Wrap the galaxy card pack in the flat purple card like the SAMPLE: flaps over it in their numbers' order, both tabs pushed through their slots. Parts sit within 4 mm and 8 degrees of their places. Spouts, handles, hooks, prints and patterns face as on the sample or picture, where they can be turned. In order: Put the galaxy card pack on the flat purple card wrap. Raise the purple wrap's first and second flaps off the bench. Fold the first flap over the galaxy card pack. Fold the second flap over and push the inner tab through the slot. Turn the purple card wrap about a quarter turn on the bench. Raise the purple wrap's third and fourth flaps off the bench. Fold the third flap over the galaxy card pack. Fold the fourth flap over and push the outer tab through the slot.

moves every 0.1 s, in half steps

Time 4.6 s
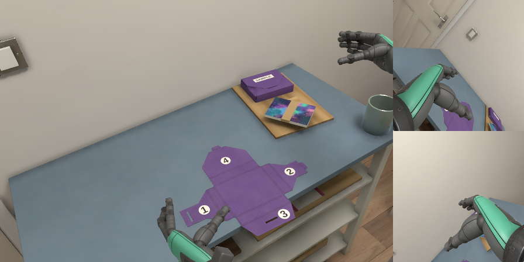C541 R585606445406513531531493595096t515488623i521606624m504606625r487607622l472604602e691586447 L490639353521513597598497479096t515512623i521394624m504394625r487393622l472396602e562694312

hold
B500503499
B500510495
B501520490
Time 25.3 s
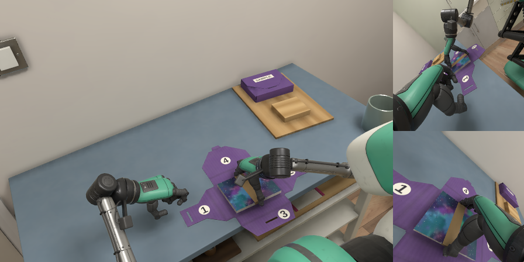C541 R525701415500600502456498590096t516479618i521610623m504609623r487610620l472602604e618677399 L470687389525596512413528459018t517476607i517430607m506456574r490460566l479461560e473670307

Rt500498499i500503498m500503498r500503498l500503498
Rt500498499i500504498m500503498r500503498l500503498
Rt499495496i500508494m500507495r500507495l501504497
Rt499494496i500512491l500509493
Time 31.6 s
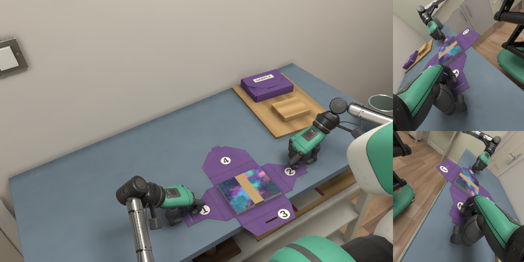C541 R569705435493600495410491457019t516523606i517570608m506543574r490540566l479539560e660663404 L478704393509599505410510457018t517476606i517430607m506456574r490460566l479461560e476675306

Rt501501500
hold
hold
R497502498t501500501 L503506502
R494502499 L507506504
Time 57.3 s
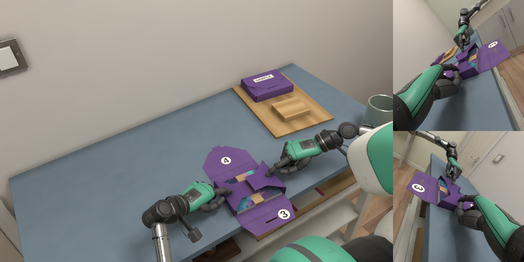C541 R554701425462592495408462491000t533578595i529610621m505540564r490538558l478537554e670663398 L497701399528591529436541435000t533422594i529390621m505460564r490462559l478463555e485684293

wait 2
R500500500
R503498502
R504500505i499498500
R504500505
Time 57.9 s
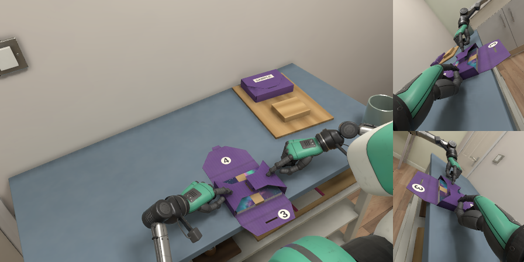C541 R555701426462593495408462491000t533578595i529610622m505540564r490538558l478537554e670663398 L497701399529591529436541435000t533422594i529390621m505460564r490462559l478463555e485684293

hold
hold
Ri500498501
hold
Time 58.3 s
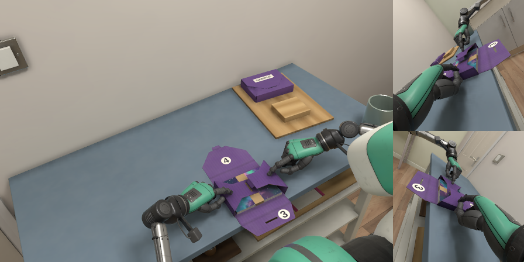C541 R555701426462593495408462491000t533578595i528609621m505540564r490538558l478537554e671663398 L497701399529591529436541435000t533422594i529390621m505460564r490462559l478463555e485684293

R497502501
R494504499i500500501
R492504498
R492504498i500501500
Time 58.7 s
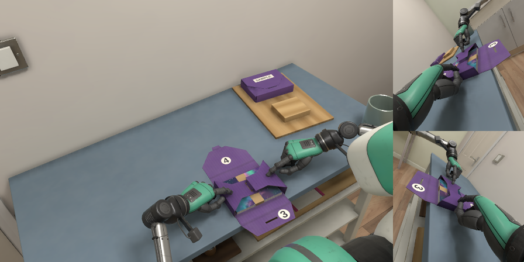C541 R554701425463593495408462491000t533578595i529610622m505540564r490538558l478537554e670663398 L497701399528591529435541435000t533422594i529390621m505460564r490462559l478463555e485684293

Ri500501499
R498502499
hold
Ri499498500
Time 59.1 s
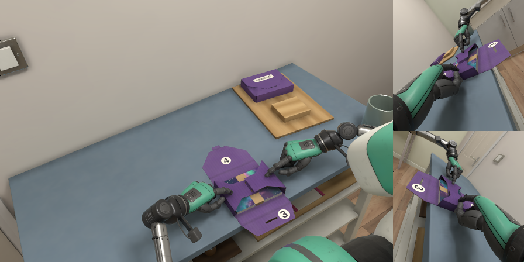C541 R554702425462593495408462491000t533578595i529611621m505540564r490538558l478537554e670663398 L497701399529591529435541435000t533422594i529390621m505460564r490462559l478463555e485684293

hold
R497500501i500498501
R496498500i500497501
R496498500
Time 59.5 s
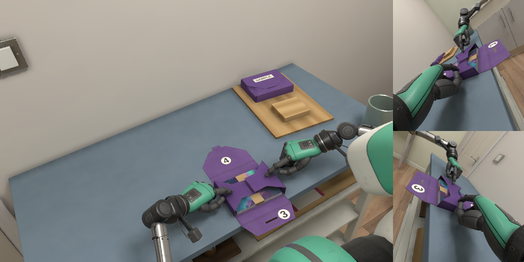C541 R553701425463593495408462491000t533578595i528609621m505540564r490538558l478537554e670663398 L497701399528591529435541435000t533422594i529390621m505460564r490462559l478463555e485684293

R496500500i500499501
R496500500i500499501
hold
Ri500499500 L500508500
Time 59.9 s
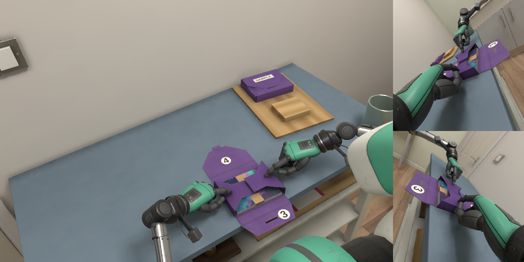C541 R553701425462593495408462491000t533578595i528608622m505540564r490538558l478537554e669663399 L497701399528591529436541435000t533422594i529390621m505460564r490462559l478463555e485684293

R497502501i501500500 L502504501
Ri500501500 L502502504
L502502504
L502502504
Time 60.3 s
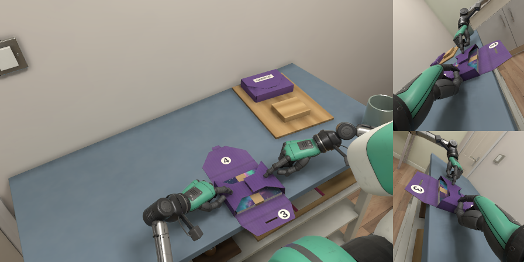C541 R553701425462593495408462491000t533578595i529610622m505540564r490538558l478537554e669664399 L498700400528592529435540435000t533422594i529394623m505460564r490462559l478463555e484684294

L502500504i499507502
Ri500501499 L501498503i499505501
L502498501i499504501
L500496500
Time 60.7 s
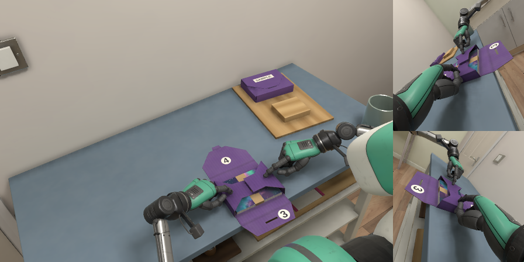C541 R553701425463593495408462491000t533578595i529611621m505540564r490538558l478537554e669664399 L498700400528592528435540435000t533422594i528397623m505460564r490462559l478463555e484684294

L500494500i499500501
Ri500499500
L500498500i499500500
hold
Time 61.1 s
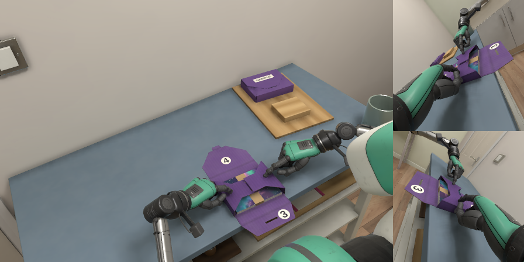C541 R552701425463593495408462491000t533578595i529610621m505540564r490538558l478537554e669664399 L498699400527592528435539435000t533422594i527397624m505460564r490462559l478463555e484684294

Ri500498501 Li500499499
Li501497499
L500498500i501496499
Ri500499501 L497488501i501494498
L495478501
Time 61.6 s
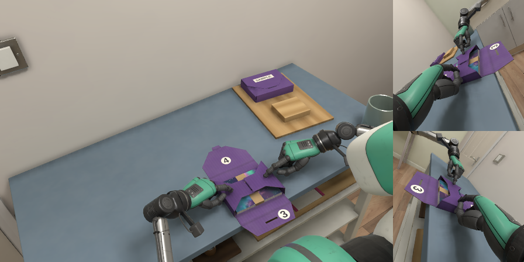C541 R552701425463593495408462491000t533578595i529610621m505540564r490538558l478537554e669664399 L498698400527592528435539435000t533422594i528393622m505460564r490462559l478463555e483683295

R500502500 L479474504494500506500
L464478506489500510500
R500502500 L461484507489498510500
L471490506491498507500
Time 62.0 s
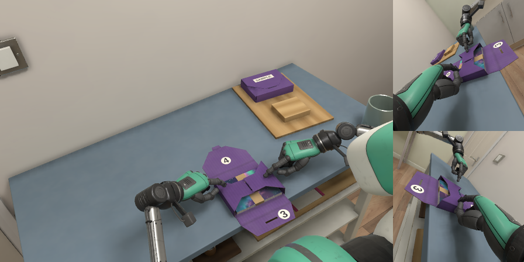C541 R552701425462593495408462491000t533578595i529610621m505540564r490538558l478537554e669664399 L491693401522595523433532433000t533422594i529390621m505460564r490462559l478463555e479679298

L485494502495500504500
hold
Ri499499500
hold
R500498500i499498500 L497500501
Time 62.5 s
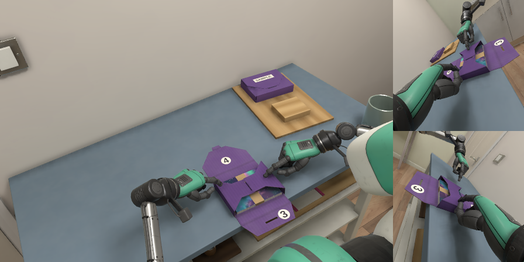C541 R552701425463593495408462491000t533578595i529610621m505540564r490538558l478537554e669664399 L489693402520596521433529432000t533422594i529390621m505460564r490462559l478463555e478678300

R505488499501500498500 L486504503499500502500
R516476496501500494500 L476512504496500502500
R542474488501500487500i501500500 L476532504496500502500
R562484481502500480500i501501500 L484548504498500503500
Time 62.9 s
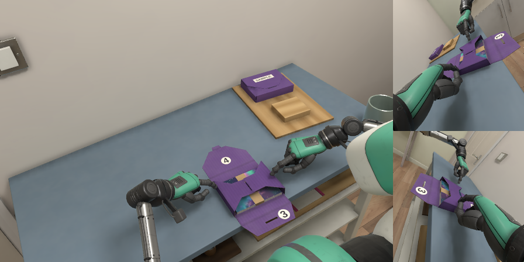C541 R559697423469595496405469491000t533578595i529609621m505540564r490538558l478537554e672660398 L485698403519596519432527431000t533422594i529390621m505460564r490462559l478463555e478678301

R557512483501500482500 L498542503
R535536488500500488500 L507526504
R511540493 L505514503
R497528493
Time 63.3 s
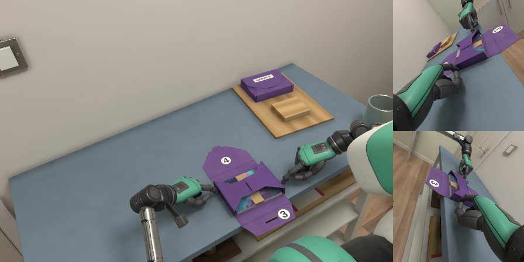C541 R565704421476597497403475491000t533578595i529610621m505540564r490538558l478537554e677657396 L485703403518597519432526431000t533422594i529390621m505460564r490462559l478463555e479679301

R494512490 L499500506500502500500
R498502485 L498498515500504500500
R500500477 L498498527500506500500
R501500468 L497500536500506500500
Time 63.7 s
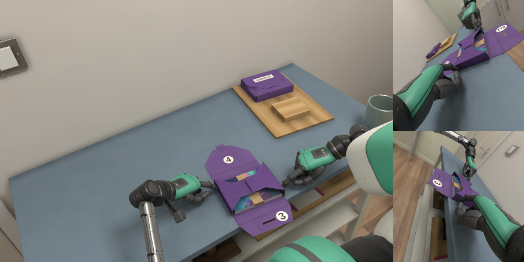C541 R565704417476597497403475491000t533578595i529609621m505540564r490538558l478537554e678657396 L485703408519597518430526434000t533422594i529390621m505460564r490462559l478463555e479679306

R499500460 L500500547500508500500
R491500453 L506498552500512500500
R484500449 L513498557500514500500
R476498446 L520500561502514501500
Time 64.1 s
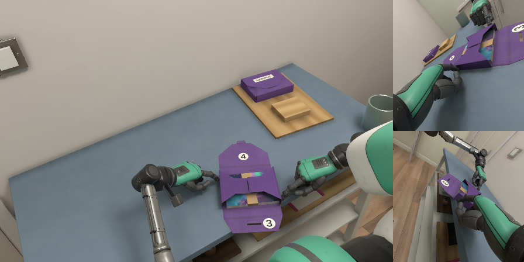C541 R562705407476597497403475491000t533578595i529609621m505540564r490538558l478537554e679657394 L487703419521597516424526440000t533422594i528390621m505460564r490462559l478463555e481677319

R469498447 L530500560502514501500
R462500451 L536498557500514500500
R456500457e462530512 L542498551500514500500
R452500464 L546498544502512501500
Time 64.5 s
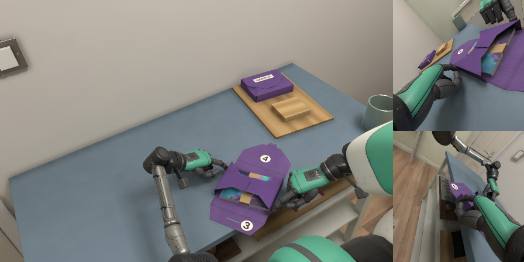C541 R554705397476597497403476491000t533578595i529609621m505540564r490538558l478537554e673663396 L495703430522597514418526448000t533422594i528390621m505460564r490462559l478463555e486672334

R449498472 L548500533502512501500
R451498480 L546498525500512500500
R454498487 L543498518500510500500
R460500493 L539498512500510500500
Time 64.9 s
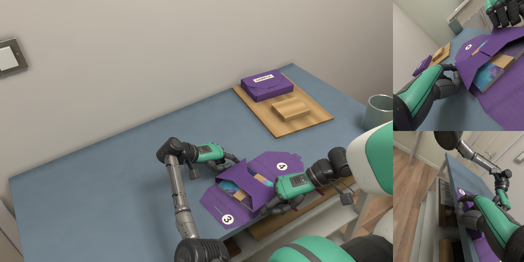C541 R543704393475597497404475491000t533578595i529609621m505540564r490538558l478537554e663670398 L505703436523597512415526455000t533422594i528391621m505460564r490462559l478463555e490670341

R469502498r500500501 L534500506500508500500
R478502498 L524500503500506500500i501500500
R486502503 L514502499
R494500506 L507500497
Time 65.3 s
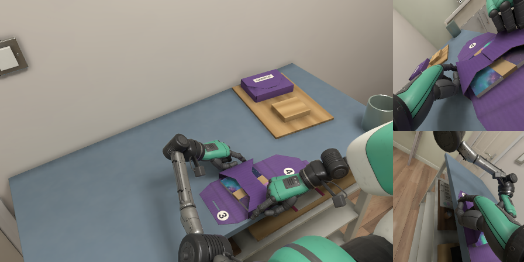C541 R539704392475597497404475490000t533578595i529609621m505539562r490538559l478537554e658672399 L509703437523597511413526458000t531422595i529390621m505460564r490462559l478463555e492670344

R501488503 L502488501t503500500
R506472501499500497500 L498472503
R520456514499496497500m500501501 L488452488
R532448536498490499500 L480444463
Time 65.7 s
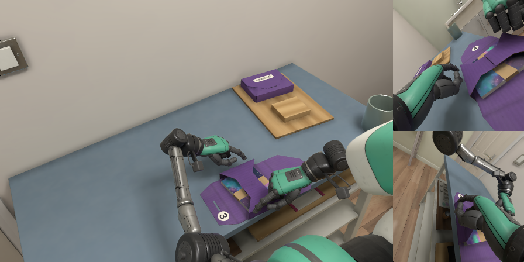C541 R542697395476597497404476489000t533578595i529609621m505540564r490538559l478537554e659670401 L507695435523597511413526458000t534422595i529390621m505460564r490462559l478463555e491669343

R546464563498484499500 L472460434501500503500t499500500e459514440
R558484582501482498500 L463482413
R564492592501482498500 L461494402
R564494592498480499500m500499500 L459494401497500501500
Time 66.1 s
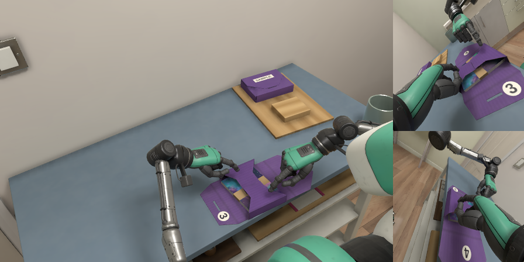C541 R555693412478597494406477476000t533578595i529609621m505541564r490538559l478537554e667661402 L500691417522597512413525458000t533422595i529390621m505460564r490462559l478463555e482673328

R565496590498480499500 L460494406
R563496589501480498500 L465496414
R560496587501480498500 L473498432
R557496581501482498500 L481498454
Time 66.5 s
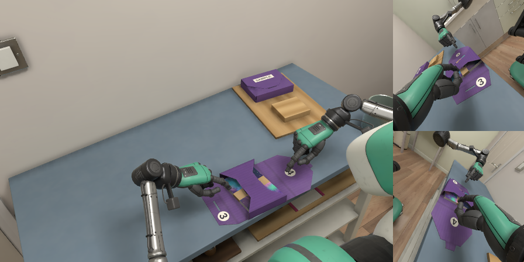C541 R568693430479597490410477463000t533578595i529609621m505540564r490538559l478537554e669658402 L493690401521597511412524458000t533422595i529390621m505460564r490462559l478463555e477675312

R545498562501486498500 L490498478
R530500544501490498500
R515500521 L498500499
R506500506 L500500500499500502500
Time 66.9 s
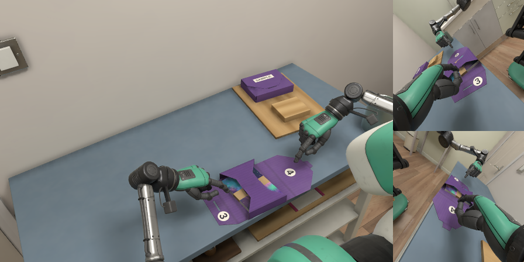C541 R574692438480597489412477458000t533578595i529609621m505540564r490538559l478537554e667658404 L492690399521597511412524458000t533422595i529390621m505460564r490462559l478463555e476675310

hold
L500500500
hold
hold
R494506487
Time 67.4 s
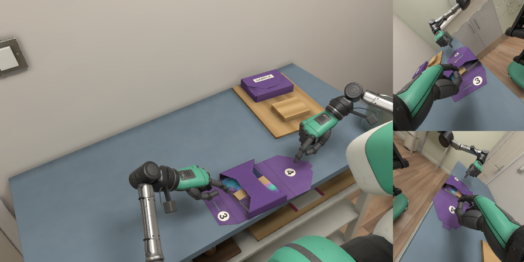C541 R574693438480597489412478458000t533578595i529609621m505540564r490538559l478537554e667658404 L492690399521597511412523458000t533422595i529390621m505460564r490462559l478463555e476675310

R488512474500502500500 L499500502
R481522454500506500500e516502489 L496508511500498500500
R474530438500508500500e520502486 L489520526500496500500
R470532433500508500500 L479534546501492498500
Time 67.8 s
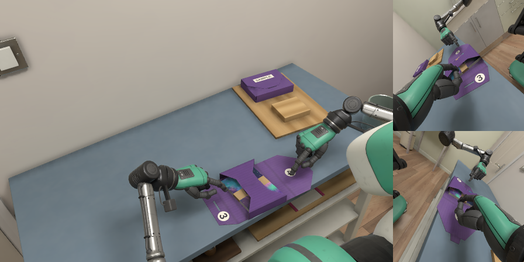C541 R569698427480598490410478461000t533578595i529609621m505540564r490538559l478537554e669658401 L490693403521597511413523456000t533422595i529390621m505460564r490462559l478463555e477675312

R472534437499508502500 L474544559501488498500
R478532454499506502500 L477544554500490500500
R484528472 L485536540500492500500
R488516486 L497526524
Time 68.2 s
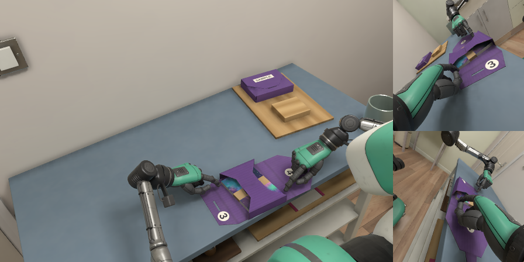C541 R565704419479597490409477464000t533578595i529609621m505540564r490538559l478537554e671661399 L486702413521597512417524450000t533422595i529390621m505460564r490462559l478463555e480675320

R491510492 L506518510
R491504495 L510508506
R491500495 L511502504
R492498498 L510500503
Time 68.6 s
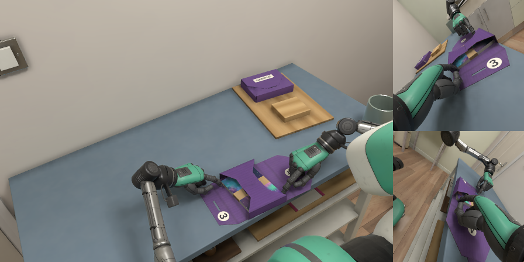C541 R563705418479597490409477465000t533578595i529609621m505540564r490538559l478537554e669662399 L488704415521597512417524450000t533422595i529390621m505460564r490462559l478463555e481675322

R493500496 L510500503
R495500497
hold
R500498500500502500500
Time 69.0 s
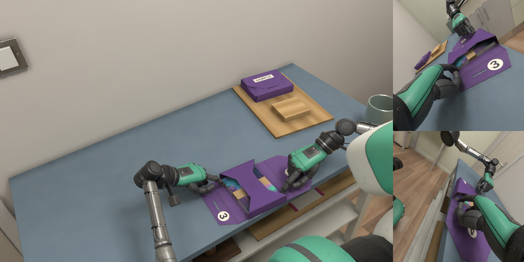C541 R562705417479597490409477465000t533578595i529609621m505540564r490538559l478537554e668663400 L489704415521597512417524450000t533422595i529391621m505460564r490462559l478463555e481676322

hold
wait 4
R501498498
hold
hold
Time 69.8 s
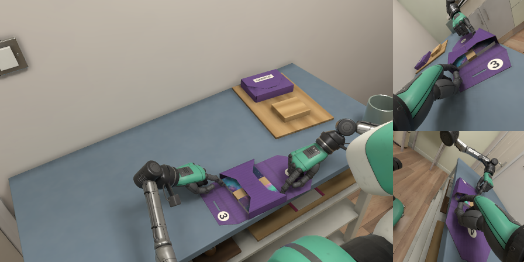C541 R562705417479597491409477465000t533578595i529609621m505540564r490538559l478537554e669663399 L489704415521597512417524450000t533422595i529391621m505460564r490462559l478463555e481676322

hold
R498500499 L503500502
R497500498 L505500503
hold
R500498500 L500498500
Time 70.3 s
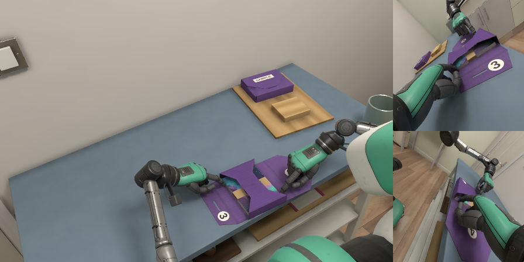C541 R561705417479597491409477465000t533578595i529609621m505540564r490538559l478537554e669663400 L490704415521597512417524450000t533422595i529391621m505460564r490462559l478463555e481676322

R510492503 L491490495
R520484510 L482480487
R525468517500498500500 L488462474500502500500
R527454525 L504448463500506500500
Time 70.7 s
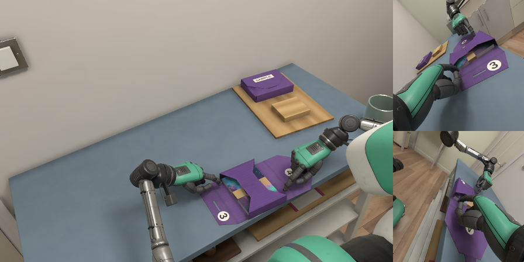C541 R565702419479597490409477465000t533578595i529609621m505540564r490538559l478537554e671661399 L487700413521597512416524451000t533422595i529391621m505460564r490462559l478463555e480675320

R532456547500494500500 L519450449499510502500
R538470565500492500500 L531462440499512502500
R538478569501490498500 L529476447500510500500
R533480562501492498500 L520484463498506499500
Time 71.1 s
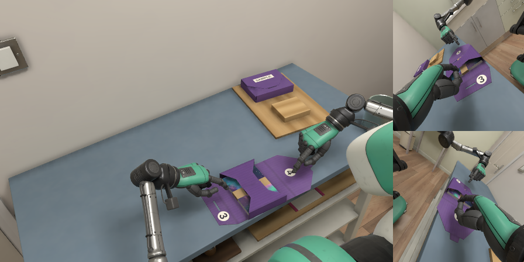C541 R572694431480597490411477460000t533578595i529609621m505540564r490538559l478537554e670658401 L492691401520597511413523457000t533422595i529391621m505460564r490462559l478463555e477675312

R525486548498494499500 L510492480
R518490532498496499500
R510494515
R502498504
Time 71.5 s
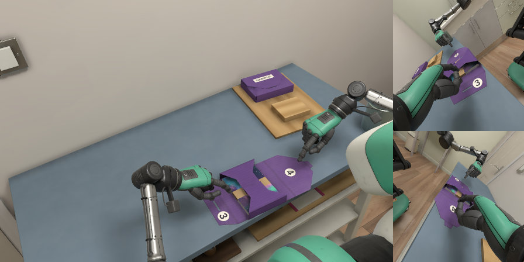C541 R577692438480597488412477457000t533578595i529609621m505540564r490538559l478537554e668657403 L494690399521597510413523457000t533422595i529391621m505460564r490462559l478463555e477675310

hold
hold
hold
Lt500506508i498500501
Lt497528524i493501501m501499503r500500501
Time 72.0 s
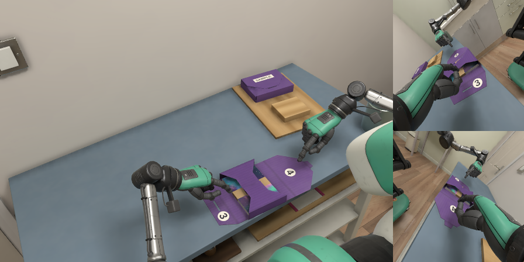C541 R576692438481597488412478457000t533578595i529609621m505540564r490538559l478537554e668657403 L494690399521597510413523457000t533423596i529390622m505460564r490462559l478463555e477675310

Lt491557531i491503502m501498507r500499503l500499501
Lt484578522i491504502m501499507r500498506l500499503
Lt486559509i492503501m500499506l501499502
Lt490540497m500498504r500499504l501500502
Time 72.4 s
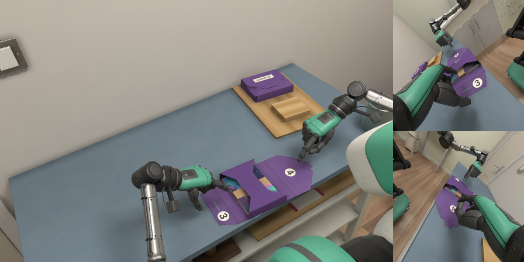C541 R577692438481597488412478457000t533578595i529609621m505540564r490538559l478537554e668657403 L494690399521597510413523457054t519495627i518393624m506458571r490461564l478462557e477675310

Lt496518496m500498503
Lr500499501l500500501
Lr500499501l500499501
hold
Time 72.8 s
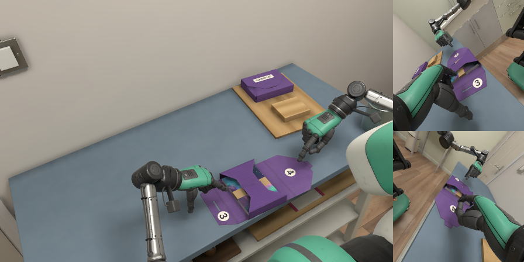C541 R577692438481597488412478457000t533578595i529609621m505540564r490538559l478537554e668657403 L494690399521597510413523457071t515512623i515396624m506456574r490460566l479462558e477675310

Ll500499501
Rt499493508i497500501
Rt497475522i493498501m500501503r500500501
Rt491439531i492497502m501501505r500500502l501500501
Rt487420521i491495502m501503508r500501505l501500502
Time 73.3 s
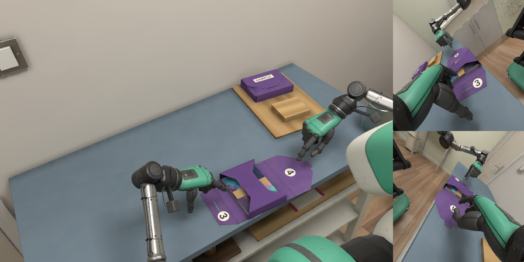C541 R577692438481597488412478457004t531555616i523608623m506540567r490538559l478537554e668657403 L494690399521597510413523457071t515513623i515396624m506456574r490460566l479461559e477675310

Rt487435508i494495502m501502506l501501504
Rt490468499i495497501m500502505
Rt494485497i497500500m500501503
Rr500501501
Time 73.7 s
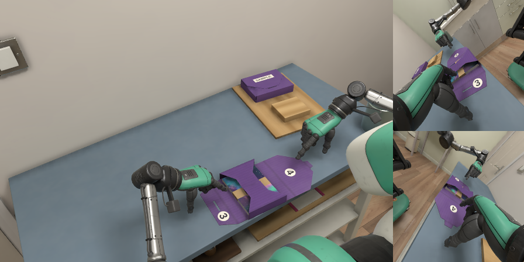C541 R577692438481597488412478457065t517494625i516605624m506543574r490539564l479538558e668657403 L494690399521597510413523457071t515513623i515396624m506456574r490460566l479461559e477675310

Rr500501501l500501501
Rr500501501
R500500500501500498500t500506501i500498501r500501502l500501501 L502500501t500497501i500503501
R497508498502500497500t500512501i500493501e500494504 L503508502498500503500t500492501i500508501
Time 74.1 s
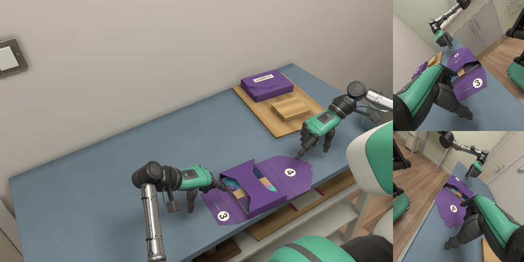C541 R576692438481598489412478457067t516492624i515604624m506543574r490540565l478539559e668657403 L494691399521597510413523457069t515511623i515398625m506456574r490460566l479461559e477675310

R492520498504500493500t500514500i500489502 L508520502498500508500t500489501i500512501
R490532497506500490500t500512495i500488500 L511532504496500511500t500489501i500510500
R487540495507500488500t500511489i500494499 L513538505495500513500t500490498
R490536494507500488500t500512484 L513536505493500512500t500489492i500506491
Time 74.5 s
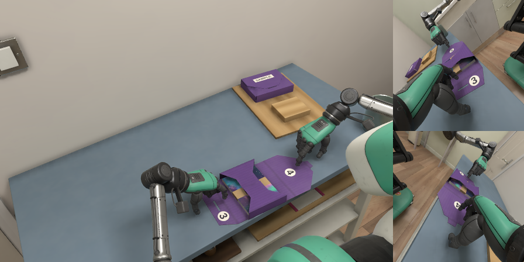C541 R575700437489599493411487457043t516509617i515590626m506543574r490540566l478539560e666658404 L496698400512599506411514457048t516497624i515410626m506456574r490460566l479461559e478676311

R491526495504500489500t500510487i500495491 L509526505495500509500t500488485i500510484
R495512497t500512492i500489483 L505516503497500505500t500488485i501510483
R498504499t501509497i501489483 Lt501489489i501509489
Ri501491489 Lt500494497i501504499m500500499r500500499
